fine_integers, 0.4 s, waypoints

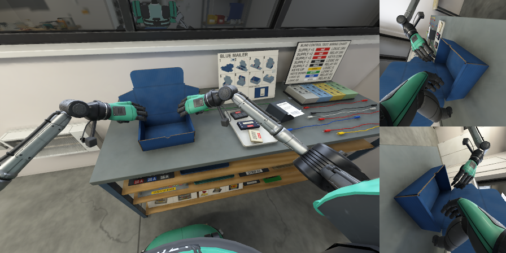R 578 -118 102, 59 5 -80, -3 100 4, 58, tips 15 11 124, 21 84 125, 4 84 125, -12 84 122, -27 86 109. L 574 137 107, 60 -2 -80, -1 100 -4, 58, tips 15 -16 125, 21 -90 125, 4 -88 125, -12 -85 122, -27 -97 106. Base. Head -12 41. Camera 117 -17 496, 68 -15 -72, -20 -98 2
57831,-11789,10151,-248,25031,676,5809,1514,1082,12397,2109,8426,12482,387,8357,12516,-1240,8352,12175,-2702,8598,10896,57377,13705,10682,-304,24940,-396,5841,1483,-1559,12456,2092,-8996,12528,383,-8805,12508,-1214,-8511,12163,-2736,-9750,10586,0,0,0,-2009,7204

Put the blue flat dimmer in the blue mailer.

55399,-15490,12932,2597,26906,-288,5922,1527,1049,12388,2106,8480,12479,393,8347,12512,-1237,8488,12169,-2707,8702,10870,54395,16682,13450,-3314,26760,478,5278,1464,-1465,12451,2090,-8241,12524,386,-8139,12522,-1214,-8011,12163,-2804,-9434,10783,-7,4,0,-2001,7204
